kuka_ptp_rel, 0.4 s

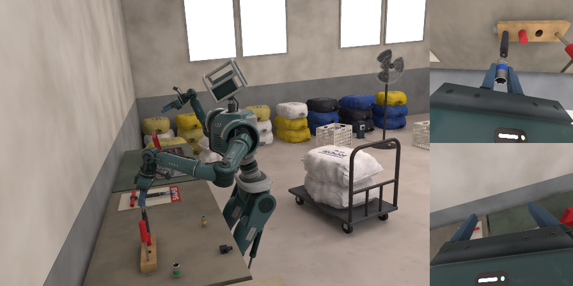R joints 4 67 59 127 -109 95 17, 362 -485 463, 91 -14 -40, -14 -99 5, 110. L joints 66 62 -55 97 76 -86 16, 523 343 204, 32 -8 -94, 25 97 0, 23. Torso joints 404. Base. Camera 416 1596 747, -17 -95 -25, -98 20 -9

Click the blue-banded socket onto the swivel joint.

R: PTP_REL {A1 0.03, A2 -0.07, A3 0.13, A4 -0.04, A5 0.05, A6 0.09, A7 -0.11}
L: PTP_REL {A1 -0.03, A2 0.06, A3 0.06, A4 0.29, A5 -0.03, A6 -0.08, A7 0.21}
L: GRIP(0.4)
